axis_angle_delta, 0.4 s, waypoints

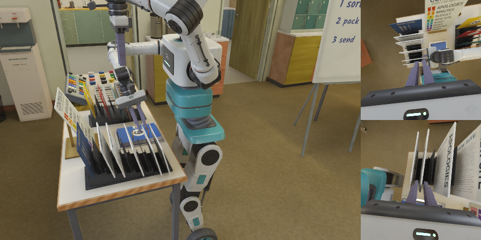R 295 128 949, -25 38 -89, 97 6 -24, 18. L 361 146 1267, 0 0 -100, 6 -100 0, 14. Base. Camera 425 1107 1540, -26 -83 -49, -96 29 3

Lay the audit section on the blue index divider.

right position: 0.0 0.0 -0.1; rotation: 0.29 -0.22 -0.93 0.1; gripper: 0.0
left position: 0.0 0.0 0.0; rotation: -0.85 -0.18 -0.50 0.2
base: 0.0 0.0 0.0
